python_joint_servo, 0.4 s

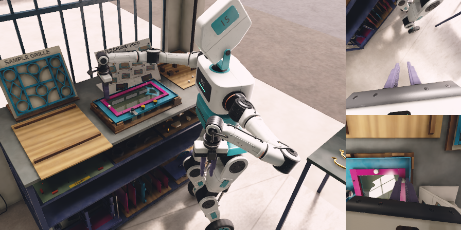R joints 83 33 -70 44 74 -97 -6, 615 -365 79, 0 0 -100, 27 -96 0, 14. L joints 108 101 -85 130 103 -110 109, 260 420 168, 0 0 -100, -98 22 0, 27. Torso joints 368. Base. Camera 652 1183 1123, -23 -76 -61, -97 26 4
right.servo_j([1.449, 0.575, -1.221, 0.769, 1.298, -1.695, -0.111])
right.gripper.move(0.014)
left.servo_j([1.887, 1.767, -1.481, 2.275, 1.796, -1.915, 1.898])
left.gripper.move(0.027)
torso.move(0.368)
base.move(0.000, 0.000, 0.000)

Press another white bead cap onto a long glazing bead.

right.servo_j([1.449, 0.577, -1.221, 0.773, 1.297, -1.697, -0.109])
right.gripper.move(0.027)
